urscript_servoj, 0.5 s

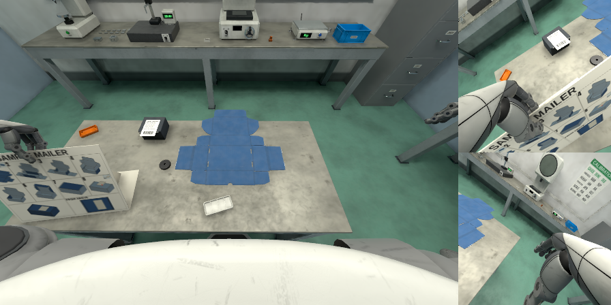R joints -51 78 66 132 88 -70 21, 370 -563 380, 0 0 -100, 100 0 0, 104, tips 9 -10 133, 25 112 135, 7 113 135, -11 113 131. L joints 44 112 -66 107 104 -57 13, 396 647 244, -50 -6 -87, -86 -9 50, 9, tips 16 -36 134, 25 -63 135, 6 -59 136, -11 -58 132. Torso joints 790. Base. Head 0 56. Camera 123 0 677, 56 0 -83, 0 -100 0
servoj([-0.8880, 1.3531, 1.1510, 2.3095, 1.5288, -1.2259, 0.3712]) # right
rq_move(0) # right
set_thumb([0.009, -0.010, 0.133]) # right
set_index([0.025, 0.112, 0.135]) # right
set_middle([0.007, 0.113, 0.135]) # right
set_ring([-0.011, 0.113, 0.131]) # right
servoj([0.7608, 1.9622, -1.1587, 1.8723, 1.8123, -0.9996, 0.2270]) # left
rq_move(233) # left
set_thumb([0.016, -0.036, 0.134]) # left
set_index([0.025, -0.063, 0.135]) # left
set_middle([0.006, -0.059, 0.136]) # left
set_ring([-0.011, -0.058, 0.132]) # left
set_torso([0.790])
set_base([0.000, 0.000, 0.0000])
set_head([0.0006, 0.9776])

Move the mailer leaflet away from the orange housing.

rq_move(254) # left
set_thumb([0.017, -0.041, 0.134]) # left
set_index([0.025, -0.056, 0.135]) # left
set_middle([0.006, -0.057, 0.135]) # left
set_ring([-0.011, -0.059, 0.132]) # left
set_base([0.000, 0.000, 0.0001])
